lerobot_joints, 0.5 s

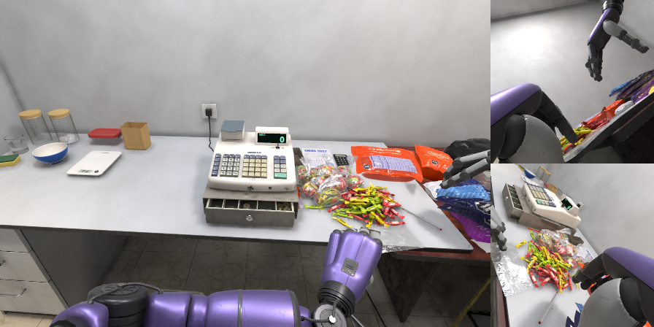R joints 53 62 -27 74 99 -74 -47, 831 -679 162, 12 13 -98, 70 70 17, 168, tips 26 -19 216, 37 182 218, 7 183 219, -22 184 213, -49 181 180. L joints 55 -2 -93 81 -49 -57 101, 756 -345 1, 71 -42 -56, -49 28 -83, 25, tips 26 -46 217, 27 -119 220, 11 -76 130, -17 -70 116, -37 -68 105. Torso joints 362. Camera 159 6 680, 85 6 -52, 7 -100 0
{"right_j1.pos": 53.4, "right_j2.pos": 62.4, "right_j3.pos": -26.7, "right_j4.pos": 74.5, "right_j5.pos": 99.0, "right_j6.pos": -73.6, "right_j7.pos": -47.2, "right_grip.pos": 100, "right_thumb_x.pos": 26.3, "right_thumb_y.pos": -18.6, "right_thumb_z.pos": 216.2, "right_index_x.pos": 36.8, "right_index_y.pos": 182.4, "right_index_z.pos": 218.3, "right_middle_x.pos": 7.0, "right_middle_y.pos": 183.2, "right_middle_z.pos": 219.3, "right_ring_x.pos": -21.9, "right_ring_y.pos": 183.9, "right_ring_z.pos": 212.8, "right_little_x.pos": -49.0, "right_little_y.pos": 180.8, "right_little_z.pos": 180.0, "left_j1.pos": 54.5, "left_j2.pos": -2.3, "left_j3.pos": -93.3, "left_j4.pos": 80.6, "left_j5.pos": -49.4, "left_j6.pos": -57.4, "left_j7.pos": 100.7, "left_grip.pos": 15, "left_thumb_x.pos": 26.5, "left_thumb_y.pos": -46.3, "left_thumb_z.pos": 217.5, "left_index_x.pos": 27.0, "left_index_y.pos": -118.8, "left_index_z.pos": 219.5, "left_middle_x.pos": 11.0, "left_middle_y.pos": -75.8, "left_middle_z.pos": 129.7, "left_ring_x.pos": -17.3, "left_ring_y.pos": -70.3, "left_ring_z.pos": 115.7, "left_little_x.pos": -37.4, "left_little_y.pos": -68.2, "left_little_z.pos": 104.5, "t1.pos": 362.1}

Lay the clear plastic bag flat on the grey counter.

{"right_j1.pos": 53.4, "right_j2.pos": 62.4, "right_j3.pos": -26.7, "right_j4.pos": 74.4, "right_j5.pos": 99.0, "right_j6.pos": -73.7, "right_j7.pos": -47.2, "right_grip.pos": 100, "right_thumb_x.pos": 26.1, "right_thumb_y.pos": -18.5, "right_thumb_z.pos": 216.2, "right_index_x.pos": 36.9, "right_index_y.pos": 182.3, "right_index_z.pos": 218.3, "right_middle_x.pos": 6.9, "right_middle_y.pos": 183.1, "right_middle_z.pos": 219.3, "right_ring_x.pos": -21.9, "right_ring_y.pos": 183.8, "right_ring_z.pos": 212.8, "right_little_x.pos": -49.1, "right_little_y.pos": 180.7, "right_little_z.pos": 180.0, "left_j1.pos": 54.8, "left_j2.pos": -2.4, "left_j3.pos": -92.9, "left_j4.pos": 80.8, "left_j5.pos": -49.0, "left_j6.pos": -57.3, "left_j7.pos": 100.2, "left_grip.pos": 8, "left_thumb_x.pos": 26.6, "left_thumb_y.pos": -53.2, "left_thumb_z.pos": 217.9, "left_index_x.pos": 27.6, "left_index_y.pos": -108.6, "left_index_z.pos": 219.7, "left_middle_x.pos": 10.0, "left_middle_y.pos": -75.8, "left_middle_z.pos": 129.7, "left_ring_x.pos": -17.4, "left_ring_y.pos": -69.9, "left_ring_z.pos": 115.3, "left_little_x.pos": -36.3, "left_little_y.pos": -68.3, "left_little_z.pos": 104.2, "t1.pos": 362.2}
